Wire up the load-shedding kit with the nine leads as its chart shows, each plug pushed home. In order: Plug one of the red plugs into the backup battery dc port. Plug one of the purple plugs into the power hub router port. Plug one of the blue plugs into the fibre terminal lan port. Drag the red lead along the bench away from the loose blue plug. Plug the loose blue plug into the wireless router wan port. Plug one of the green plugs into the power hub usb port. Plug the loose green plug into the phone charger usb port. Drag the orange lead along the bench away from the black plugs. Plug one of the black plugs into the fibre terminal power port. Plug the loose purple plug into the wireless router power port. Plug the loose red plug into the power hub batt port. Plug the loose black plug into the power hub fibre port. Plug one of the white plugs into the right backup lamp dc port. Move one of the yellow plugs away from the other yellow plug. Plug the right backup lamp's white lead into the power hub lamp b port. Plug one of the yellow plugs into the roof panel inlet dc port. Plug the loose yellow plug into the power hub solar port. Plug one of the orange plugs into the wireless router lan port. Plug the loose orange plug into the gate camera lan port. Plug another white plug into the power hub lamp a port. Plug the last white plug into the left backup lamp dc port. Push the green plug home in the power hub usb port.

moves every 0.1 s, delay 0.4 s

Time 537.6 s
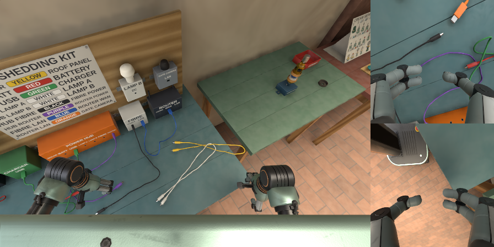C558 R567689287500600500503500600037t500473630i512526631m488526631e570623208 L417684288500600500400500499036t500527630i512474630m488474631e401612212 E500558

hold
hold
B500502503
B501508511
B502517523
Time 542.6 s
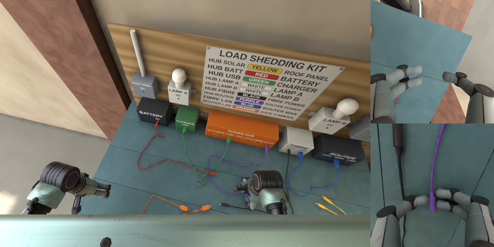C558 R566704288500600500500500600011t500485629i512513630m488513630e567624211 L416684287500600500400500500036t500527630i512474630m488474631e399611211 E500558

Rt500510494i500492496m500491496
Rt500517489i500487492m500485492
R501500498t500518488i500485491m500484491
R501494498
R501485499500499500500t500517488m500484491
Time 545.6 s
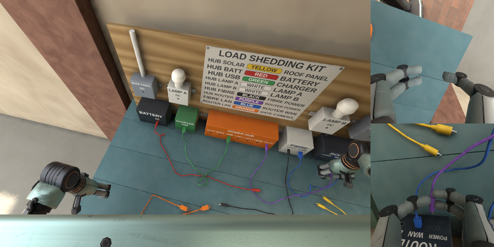C558 R654694306514599494404515525003t500489628i512508630m488510630e618605242 L416684287500600500400500500036t500527630i512474630m488474631e398610211 E500558

R499499499501500499500
R499499499
hold
hold
hold
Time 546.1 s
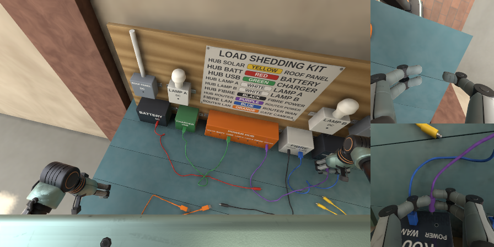C558 R654696310515599494404516525003t500489628i512508630m488510630e615607247 L416684287500600500400500500036t500527630i512474630m488474631e398610211 E500558

hold
hold
hold
R499499498
hold
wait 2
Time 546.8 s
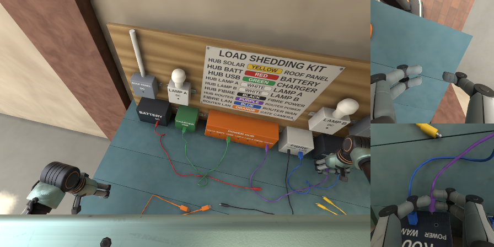C558 R654696310515599494404516525003t500489628i512508630m488510630e615607247 L416684287500600500400500500036t500527630i512474630m488474631e398611211 E500558

R499497505498498501500
R499496511497496501500
R499496514497496501500
R499497512497497500500
R500498509498498500500
R500500504
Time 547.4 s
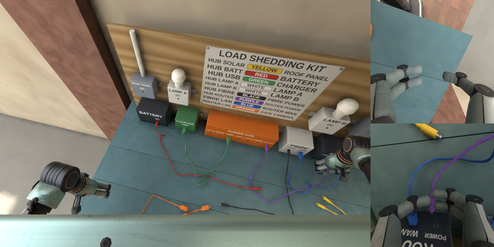C558 R654695311514599493404515523003t500489628i512508630m488510630e614608250 L416684287500600500400500500036t500527630i512474630m488474631e398611211 E500558

R501500502
R501501502
R501500503
R501498505
R501497507501500500500
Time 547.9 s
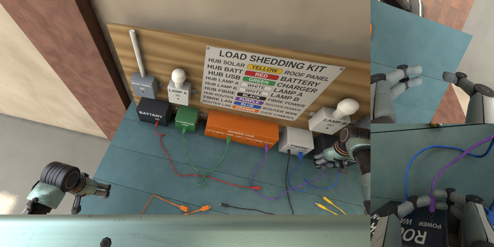C558 R654695316514599490403516518003t500489628i512508630m488510630e612608256 L416684287500600500400500500036t500527630i512474630m488474631e398610211 E500558

R502497510502500500500
R502497512
R503497514503499499500t500518487i500485490m500483490
R503497514
hold
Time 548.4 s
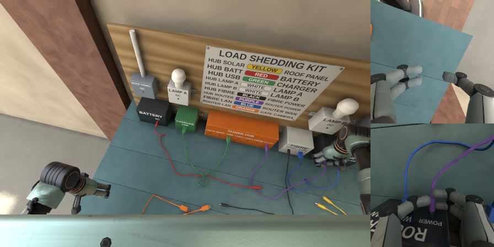C558 R655695318514599490403515519003t500489628i512508630m488510630e611608260 L416684287500600500400500500036t500527630i512474630m488474631e398611211 E500558

hold
hold
R500497502
R499498497
R499499496
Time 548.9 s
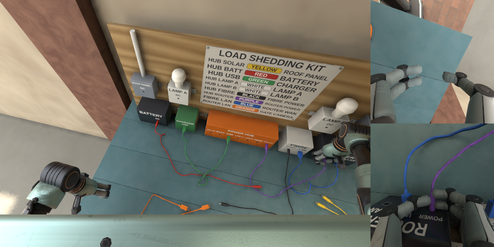C558 R656695321514599492403515518003t500489628i512508630m488510631e611608263 L416684287500600500400500500036t500527630i512474630m488474631e399611212 E500558

hold
hold
hold
hold
hold
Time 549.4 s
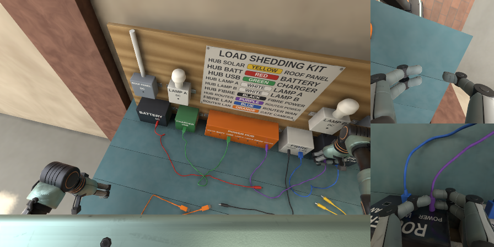C558 R655695319515599493403516518003t500489628i512508630m488510631e611608258 L416684287500600500400500500036t500527630i512474630m488474631e398610211 E500558

hold
R500499498t500517488i500486491m500484490
Rt500507495i500496496m500494495
Rt500492501i500510500m500509499
R499497496t500484502i500515501m500515500
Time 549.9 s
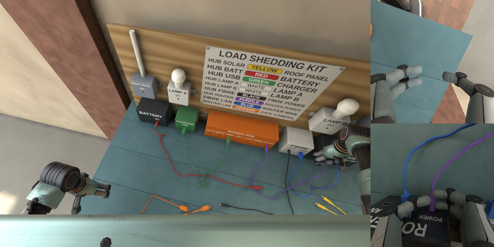C558 R655695319515599493403516518003t500489628i512508630m488510631e612608258 L416684287500600500400500500036t500527630i512474630m488474631e398610211 E500558

R497489493t500483502i500518501m500516500
R495482489501501501500t500490501i500511501m500510501
R493481475503501505500i500505500m500504500
R490484462504501509500
R485483459504506509500t500501500
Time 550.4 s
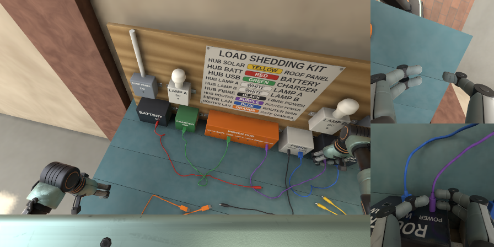C558 R655695319515599493403516518024t500479630i512519630m488520630e613608256 L416684287500600500400500500036t500527630i512474630m488474631e398610211 E500558

R478479463504513509500
R469477477503522506500
R462476490502530503500
R459480497501534502500
R459486499500535501500
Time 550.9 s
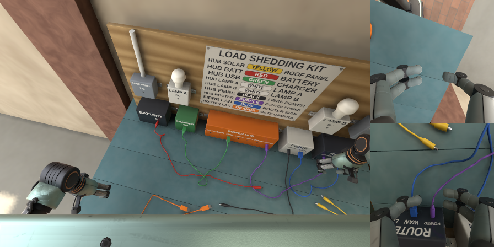C558 R649686304505600498403505525037t500473630i512526631m488527631e627593234 L416684287500600500400500500036t500527630i512474630m488474631e398610211 E500558

R460494499500536501500
R461499498500535501500
R461506498500535501500
R462512499500534500500
R462520500500534500500
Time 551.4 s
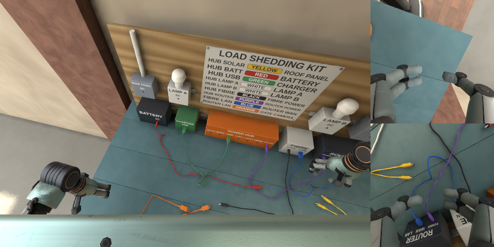C558 R630676300501600500431501572036t500473630i512526631m488527631e633583229 L416684287500600500400500500036t500527630i512474630m488474631e399611211 E500558

R465524500500531500500
R473522499500524500500
R480517499500517500500
R490508499500508500500
R497503499500503500500
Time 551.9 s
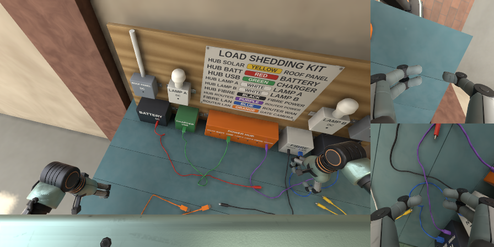C558 R610683300500600500486500599036t500473630i512526631m488527631e617604224 L416684287500600500400500500036t500527630i512474630m488474631e398611211 E500558

hold
hold
hold
hold
B499503500
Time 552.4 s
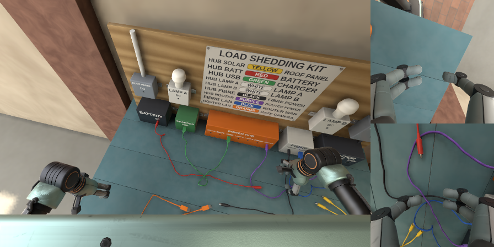C558 R603689300500600500507500600036t500473630i512526631m488527631e610611223 L416684287500600500400500500036t500527630i512474630m488474631e399611211 E500558

B497515501
B495531501
B492544502
B491550502
R493496498 B491548502
B493539502
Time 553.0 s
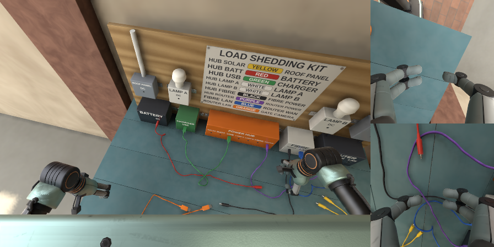C558 R602690299499600499507501600036t500473630i512526631m488527631e605611222 L415684287499600500400499500036t500527630i512474630m488474631e393610210 E500558

B496522501
hold
hold
hold
hold
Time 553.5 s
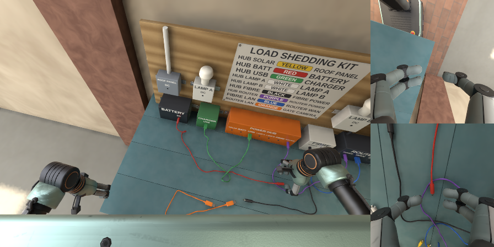C558 R605688300501600500507500600036t500473630i512526631m488527631e613611224 L418685287501600500400501500036t500527630i512474630m488474631e402611212 E500558

hold
hold
hold
hold
hold
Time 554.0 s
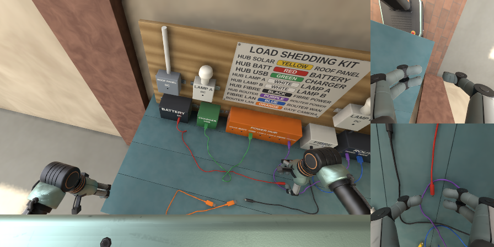C558 R602689299499600500506500600036t500473630i512526631m488527631e608611223 L415684287499600500400499500036t500527630i512474630m488474631e397611211 E500558

hold
R492501500500502500500t500504500i500496500m500496500
R483503501500505500500t500505500i500495500m500495500
R475505502500507500500i500495500m500495500
R472507503501508499500t500503498i500496499m500497499
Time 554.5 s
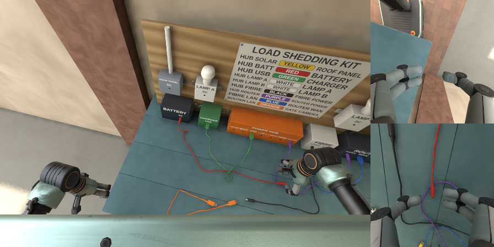C558 R603689299500600500507500600036t500473630i512526631m488527631e609611223 L416684287500600500400500500036t500527630i512474630m488474631e398611211 E500558

R475506502501508499500t500500499i500499500m500499500
R481505501500506500500t500502498i500496499m500496499
R491502500t500508496i500491497m500491497
R498500500500501500500t500499501i500501500m500500501
hold
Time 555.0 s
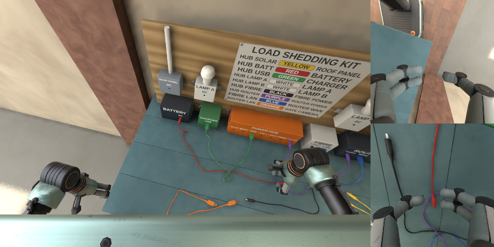C558 R593692301500600500517500599025t500479629i512521630m488521630e597619223 L416684287500600500400500500036t500527630i512474630m488474631e399611211 E500558

Rm500505502
hold
hold
hold
hold
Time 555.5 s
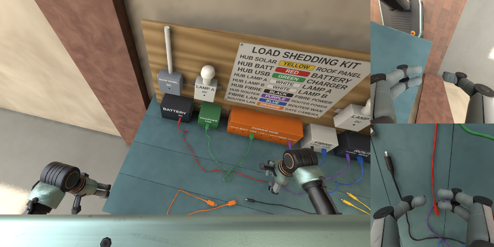C558 R590693301500600500521500598023t500479629i512520630m488519631e594620223 L416684287500600500400500500036t500527630i512474630m488474631e399611211 E500558

R500500500
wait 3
R500508500t500502500m500499500
R500516501t500507498i500496499m500495498
R500519500t500504500i500497501m500496500
R500517500t500504498i500497499m500496498
R500514500t500510495i500491496m500491496
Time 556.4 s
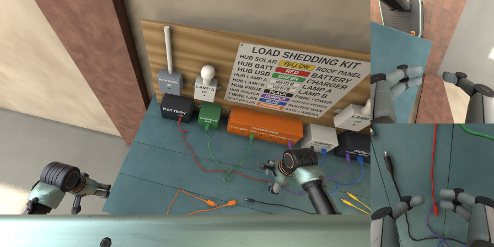C558 R590693301500600500521500598026t500478629i512521630m488521631e594621223 L416684287500600500400500500036t500527630i512474630m488474631e399611211 E500558

R500510500t500500499i500498499m500498499
R500509499t500504499i500495499m500495499
R500509499t500494504i500503503m500505503
hold
hold
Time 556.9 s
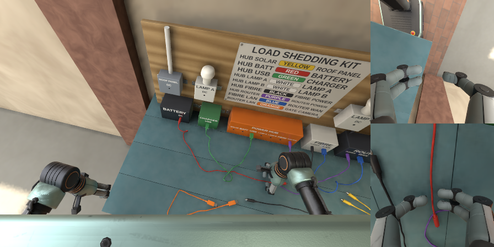C558 R590702302500600500521500598009t500488626i512514628m488513628e590623225 L416684287500600500400500500036t500527630i512474630m488474631e399611211 E500558

R501502498t500496502i500504502
R501502499i500504502m500503502
Rt500503502i500498502m500498502
Rt500505501i500497501m500497501
Ri500496501m500496501
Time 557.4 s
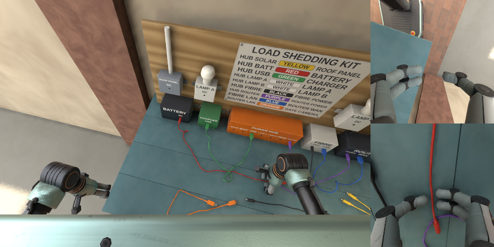C558 R590704302500600500521500598015t500483628i512515629m488515629e589623226 L416684287500600500400500500036t500527630i512474630m488474631e399611211 E500558

Rt500504500i500495500m500495500
Ri500495500m500496500
Rt500503501i500496501m500496501
Ri500496501m500496501
Rt500503501i500496501m500496501
Rt500504500i500495500m500495500
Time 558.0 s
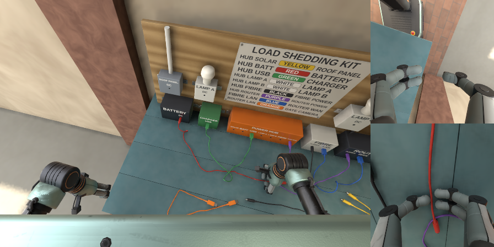C558 R590704302500600501521499598005t500489629i512511630m488511630e589623226 L416684287500600500400500500036t500527630i512474630m488474631e399611211 E500558

Rt500504500i500495500m500495500
Rt500499500i500495500m500495500
Rt500499500i500494500m500494500
Rt500504498i500497498m500497498
Rt500512492i500492494m500492494
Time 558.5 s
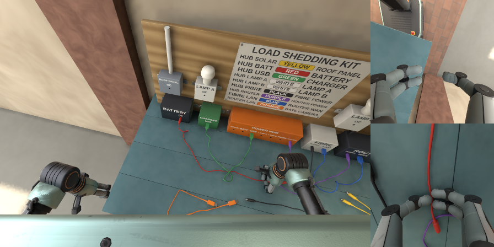C558 R590704302500600501521499598000t500491630i512506631m488507631e589623226 L416684287500600500400500500036t500527630i512474630m488474631e399611211 E500558

Rt500519487i500487490m500487490
Rt500520485i500485489m500485489
R501501498t500518486m500486490
R500496498i500485490
R498490498
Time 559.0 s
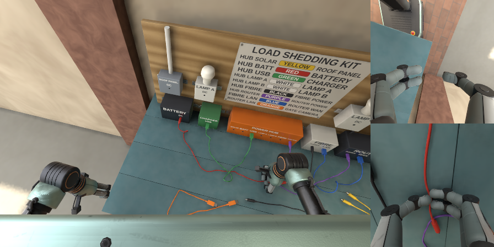C558 R590704302500600500521500598000t500492629i512503630m488503630e589623226 L416684287500600500400500500036t500527630i512474630m488474631e399611211 E500558

R490490500
R480493502500499500500
R474497504500498500500
R472499505
R474500505500499500500
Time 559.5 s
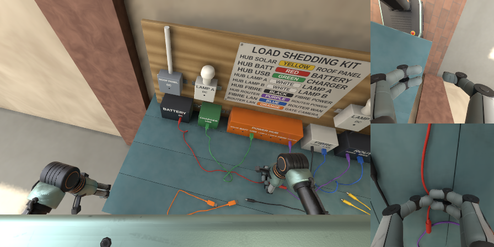C558 R589702302500600500521500598000t500493628i512503630m488503629e588623225 L416684287500600500400500500036t500527630i512474630m488474631e398610211 E500558

R479500504500499500500
R487500502
hold
hold
hold
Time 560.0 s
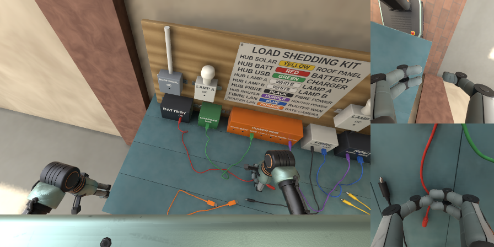C558 R576701304500600500519500598000t500493628i512503630m488503629e575627226 L416684287500600500400500500036t500527630i512474630m488474631e399610211 E500558

hold
R500504499
R500507499
R500505500
hold
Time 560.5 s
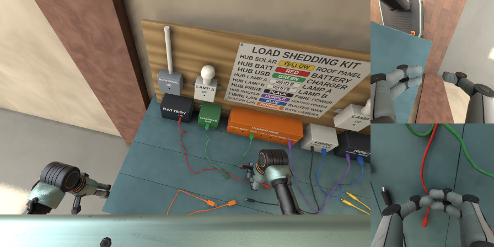C558 R574701305500600500519500598000t500493628i512503630m488503629e574627227 L416684287500600500400500500036t500527630i512474630m488474631e399611211 E500558

hold
R500500499
Rt500517487m500486491
Rt500509492i500494495m500494495
Rt500493500i500510500m500510500
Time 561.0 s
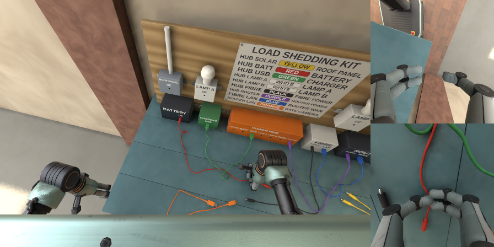C558 R574703305500600500519500598000t500493628i512503630m488503629e573628227 L416684287500600500400500500036t500527630i512474630m488474631e399611211 E500558

Rt500481502i500519501m500519501
Rt500478504i500522502m500522502
Ri500516501
Rt500494500i500508500
Rt500498500m500502500
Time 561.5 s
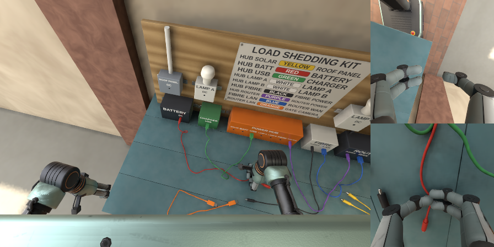C558 R574704305500600500519500598000t500490628i512507629m488508629e573628227 L416684287500600500400500500036t500527630i512474630m488474631e399611211 E500558

Rt500500499
Rt500501499
Ri500499500
hold
hold
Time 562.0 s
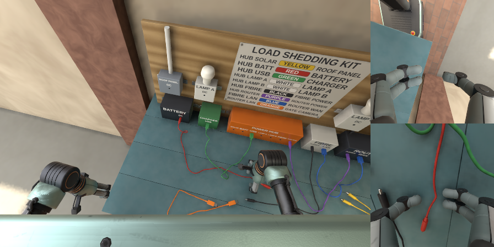C558 R574704305500600500519500598037t500472630i512527631m488526631e573628227 L416684287500600500400500500036t500527630i512474630m488474631e399611211 E500558

hold
R501498499
R501492499
R500486499
R500483500
R501482499
R501483499
R501484500
